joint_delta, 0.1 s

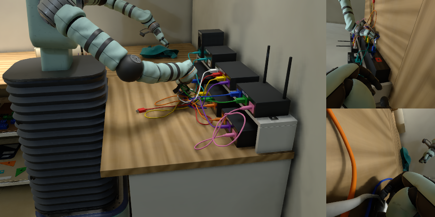R joints 49 32 -54 70 112 -50 -87, 533 -51 0, 43 24 -87, -32 94 10, 0, tips 14 32 89, 16 45 91, 5 36 60. L joints 39 84 -55 100 131 -27 -97, 509 347 118, 61 5 -79, -9 100 0, 8, tips 14 -25 90, 15 -54 92, 6 -37 62. Torso joints 266. Base. Camera 258 -1318 531, 12 90 -43, 99 -14 -2

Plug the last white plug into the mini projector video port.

R500503500504498501503501t502511493i502488493m500500497 L500501500501500500500499t500500500i500500500m500500499 B500500500
